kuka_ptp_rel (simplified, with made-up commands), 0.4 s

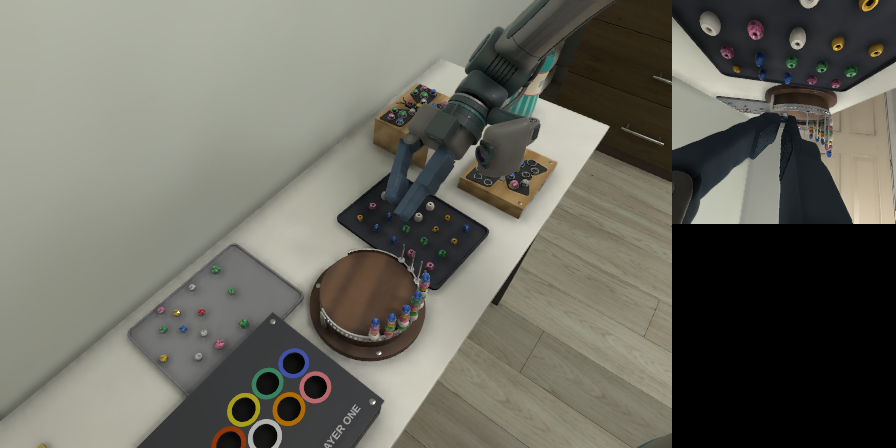R joints 51 61 86 48 80 -142, 488 -273 80, 27 82 -51, -91 40 15, 7. Torso joints 103. Base. Camera 410 145 565, 25 -58 -78, -92 -39 0

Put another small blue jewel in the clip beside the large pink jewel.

PTP_REL {A1 8.71, A2 1.45, A3 -3.33, A4 -2.41, A5 2.86, A6 0.59}
GRIP(7.8)
